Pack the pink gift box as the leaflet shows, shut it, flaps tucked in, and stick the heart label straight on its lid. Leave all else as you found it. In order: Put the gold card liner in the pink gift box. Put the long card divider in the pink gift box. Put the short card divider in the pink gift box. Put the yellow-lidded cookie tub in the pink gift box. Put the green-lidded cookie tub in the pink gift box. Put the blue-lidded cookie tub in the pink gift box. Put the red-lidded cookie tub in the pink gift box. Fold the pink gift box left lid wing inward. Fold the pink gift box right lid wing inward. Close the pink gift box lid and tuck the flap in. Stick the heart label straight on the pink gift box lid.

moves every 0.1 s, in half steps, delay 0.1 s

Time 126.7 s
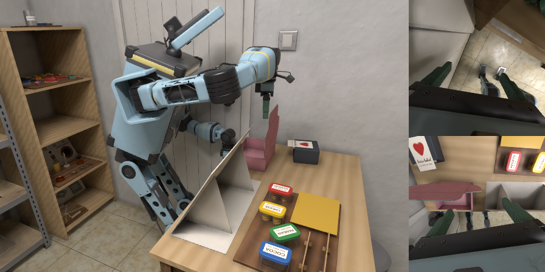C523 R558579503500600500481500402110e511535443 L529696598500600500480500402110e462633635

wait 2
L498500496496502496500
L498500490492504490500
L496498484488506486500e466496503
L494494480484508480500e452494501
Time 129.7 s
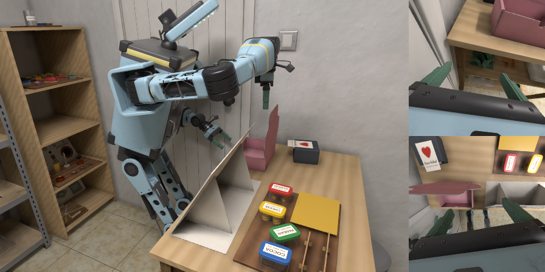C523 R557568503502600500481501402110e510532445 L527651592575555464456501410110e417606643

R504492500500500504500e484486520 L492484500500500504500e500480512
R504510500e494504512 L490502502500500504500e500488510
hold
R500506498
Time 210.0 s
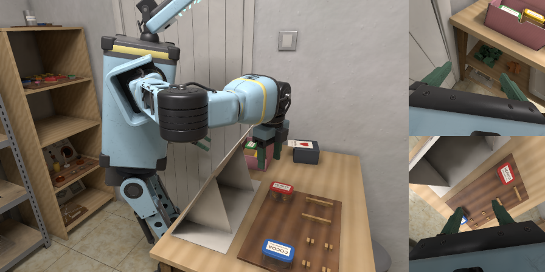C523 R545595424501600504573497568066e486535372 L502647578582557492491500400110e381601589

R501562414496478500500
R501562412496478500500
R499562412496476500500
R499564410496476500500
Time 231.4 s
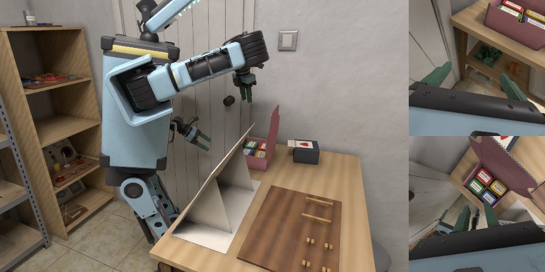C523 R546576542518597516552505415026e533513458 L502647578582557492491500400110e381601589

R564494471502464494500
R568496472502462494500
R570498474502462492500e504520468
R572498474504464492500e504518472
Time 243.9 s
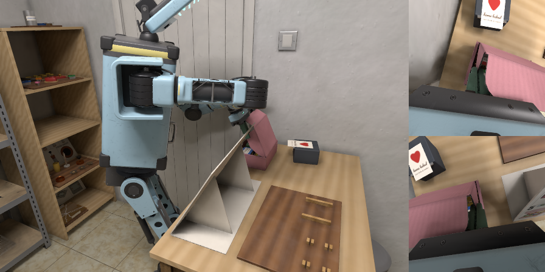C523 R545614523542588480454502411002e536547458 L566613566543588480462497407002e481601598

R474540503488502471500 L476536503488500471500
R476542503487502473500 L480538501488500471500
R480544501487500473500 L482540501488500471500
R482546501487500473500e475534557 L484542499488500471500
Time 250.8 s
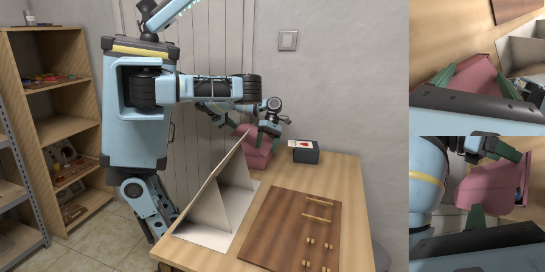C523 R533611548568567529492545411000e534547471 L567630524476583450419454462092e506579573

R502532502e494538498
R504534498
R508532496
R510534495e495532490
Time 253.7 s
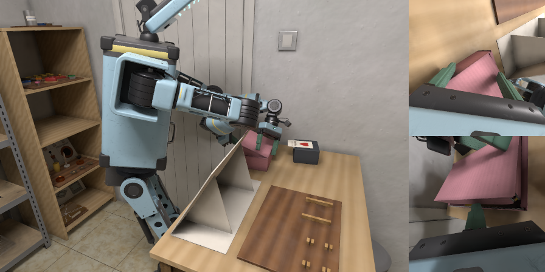C523 R538632544568568528492545411000e531565464 L567632524476583450419454463093e506578572

R494492504e496514498 L498514502
R494472506e502498500 L498518500
R498452508e508480502 L498520502
R516440505500496498500e515462491 L498520502
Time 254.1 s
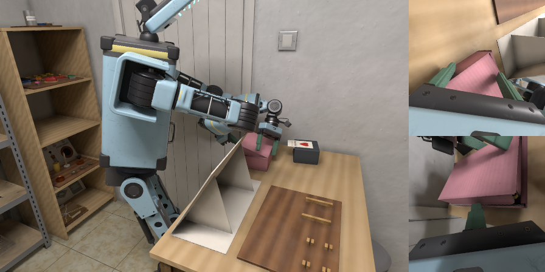C523 R536629544568567528491545411000e530567463 L567633524475583450419454463093e506578572

R534446496500494500500e517458475 L498520502
R543472490500490500500e516470465
R539504488500488500500e510486464 L498514502
R527522491500492500500e503502476
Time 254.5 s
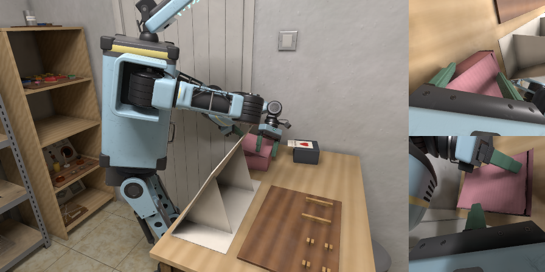C523 R542619544567567531496545411000e534560459 L567634524476583450419455464093e506578571

R512526497e496510492
R502530500e494516500
R502526500e496514502
R502518498
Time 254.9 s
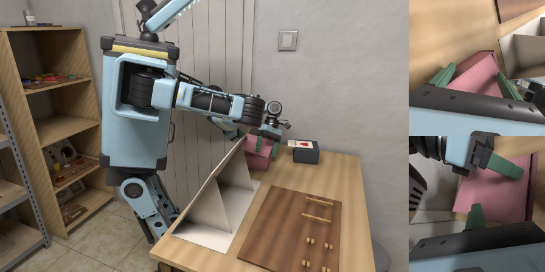C523 R545625543566567533499545411000e533562456 L567635524475583451419454464093e506578571

hold
hold
R500510500 L500496500
R500518500 L504484500
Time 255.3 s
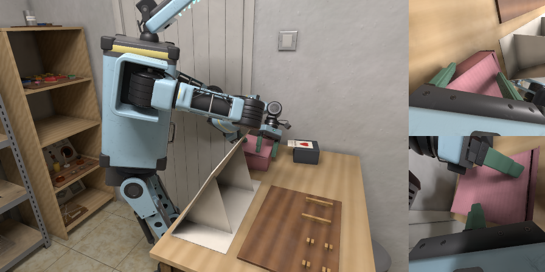C523 R545627543566567533499545411000e533563456 L567635524476584451419455463093e506578571

R500522500 L506472498
R500522500 L506472496
R502524500 L504484498
R502522500
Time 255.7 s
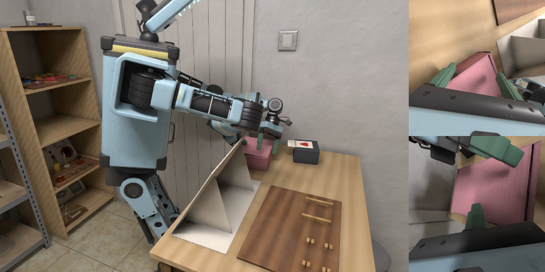C523 R545631543566567533499545411000e532565456 L568631524476584451419455463092e507577571

R502514498
hold
hold
R500496498e502490502 L505460510500500500460
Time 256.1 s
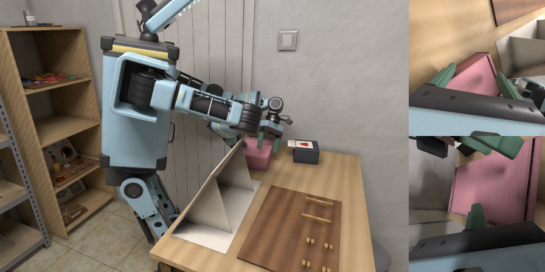C523 R545633543566567534499546411000e532567456 L568630524476584451419455463092e507576571

R500488498e504486502 L509420525500498500460
L507412546502494494460
R500498502 L499432560504488492460
R500498502 L489450559507480488470
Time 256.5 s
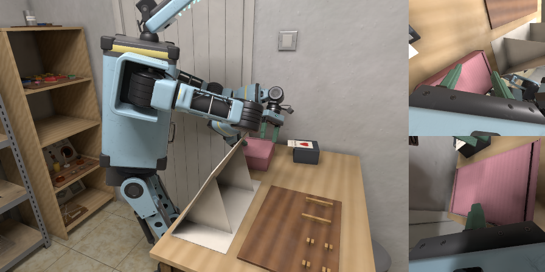C523 R546631543566567533499545411000e532565457 L569617529479585451419457461060e507576578

L479466553507474484500
L471478549507472482500
L469478546509472482500
L469478546509472482500
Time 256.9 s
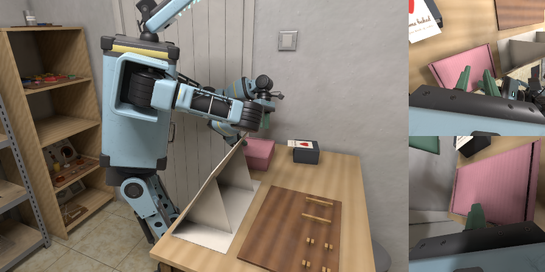C523 R546631543566567533499545411000e532565457 L565608541497589454423469444030e499585593

R500498500 L469478548509472480500
R508480494496494498500 L467482550509472480500
R517458489490488497500 L463484554509474482500
R530462492484482497500e517444487 L455494562507474482500
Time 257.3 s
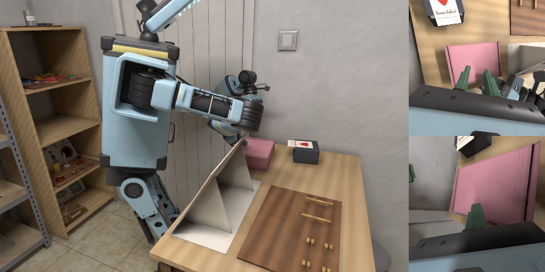C523 R546629542566567534501544410000e533564456 L558603552520590462434484427030e488592605

R542480498478476495500e514446497 L444508567507476484500
R548492503476474495500e510454501 L436528563503480486500
R548494503476474495500e508456502 L433548552501484488500
R548494503478474495500e506458504 L430562538499484486500
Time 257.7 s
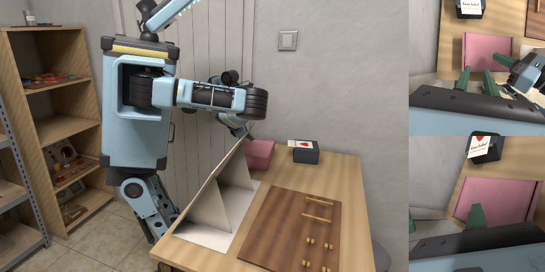C523 R553624541563570534515532407000e536553454 L549603564536589471446494416030e471598617

R548494501478472495540e504460506 L430568526495482482500
R548492501478472495540e504460508 L431570518495480480500
R548492501478474495540 L429570516495478478500
R548494503478474495540 L429568512495478478500
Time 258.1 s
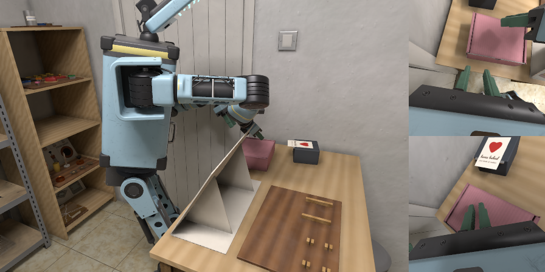C523 R565622542558573535537513408017e537544455 L532619572553581475459499409030e442604623

R548492503478472495540 L429568510495478476500e345502470
R548492503480472495540 L429570512495476476500e345494449
R548492503480472495536e497480514 L429570512493476478500e353486434
R550490503480470493500e497490510 L427570510493476476500e362480418
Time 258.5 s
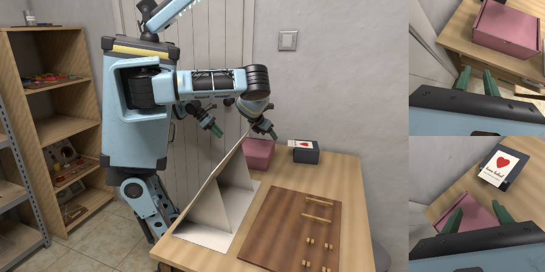C523 R576621542554577534556498417075e537537459 L517633575570570482475501403030e409604618

R546498499480470495500e500504506 L429568510495478478500e379478405
R550492501482472493500e500506506 L454542505499486486500e426484432
R550492501482472493500e497504514 L482516503e474494471
R548496503480470495500 Le496500494
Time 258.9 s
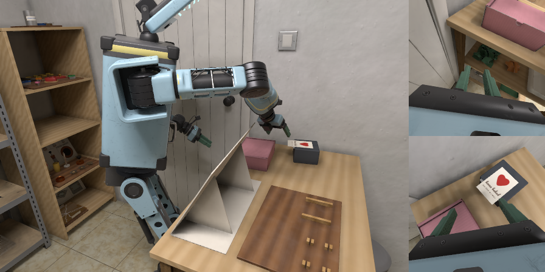C523 R586619542550579535572484432096e536536461 L503646577581558491489500401030e385600602

R550492503482470493500
R548494501482470493500
R548492501482470493500
R550490501482468493500 L500500498
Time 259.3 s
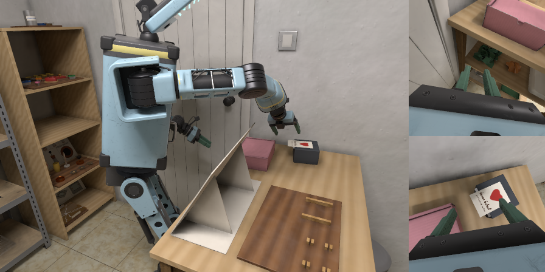C523 R597618543545582534584473453096e536538465 L503646577581558492490500401030e385600601

R546496501482470493500
R530498500488480495500
hold
hold
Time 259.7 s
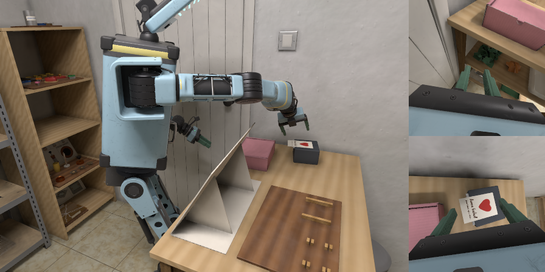C523 R606616543541585534591466474096e534545470 L503646577581558492490500401030e385600601

hold
hold
hold
R504526504
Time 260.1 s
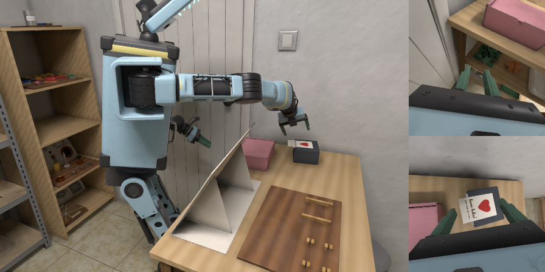C523 R606616543541584534590466475096e534545470 L503646577581558492490500401030e385600601

R506550506500502500500
R502556506
R506542502
R506538498
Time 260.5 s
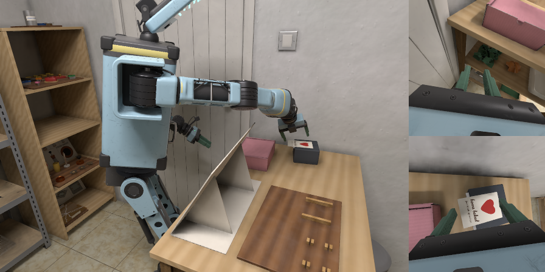C523 R607625544542584534590466474096e532552475 L503646577581558492490500401030e385600601

R506534496
R510528499
R508528498
R504520496
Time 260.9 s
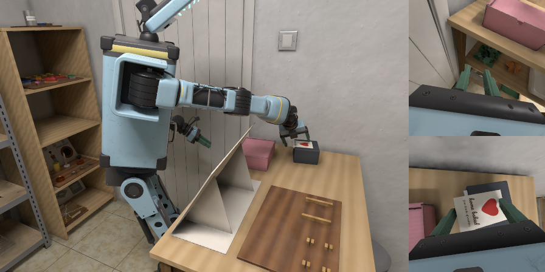C523 R609632544541584534590466474096e527560482 L503646577581558492490500401030e385600601

hold
hold
hold
hold
R502498504506498498500e515496475
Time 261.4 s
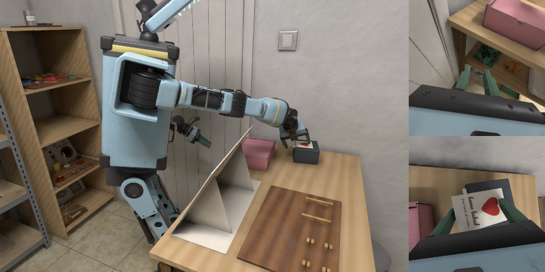C523 R609634543542584534590466474096e523563487 L503646577581558492490500401030e385600601

R504498506510496497500e526492455
R508498500508498496500e509500484
R508498496e487510519
R506486500e498498506
